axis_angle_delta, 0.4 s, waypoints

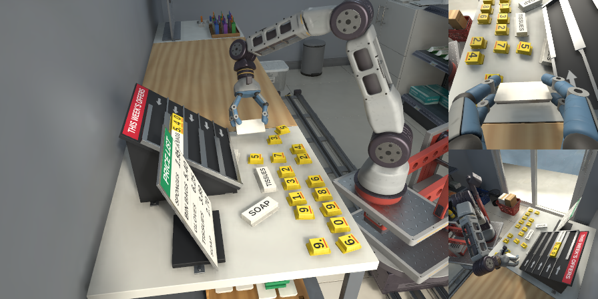R 677 -299 73, 25 60 -76, 93 -37 2, 68, tips 18 -45 148, 18 39 148, -18 55 147, -18 -56 147. Base. Camera 1222 576 629, -38 -75 -55, -88 47 -4

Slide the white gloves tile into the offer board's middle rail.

position: 0.0 0.7 0.9; rotation: -0.88 0.28 0.38 23.6; gripper: 6.9; thumb: 0.0 0.0 0.0; index: 0.0 0.0 0.0; middle: 0.0 -1.8 0.1; ring: 0.0 1.8 0.1
base: 0.0 0.0 0.0
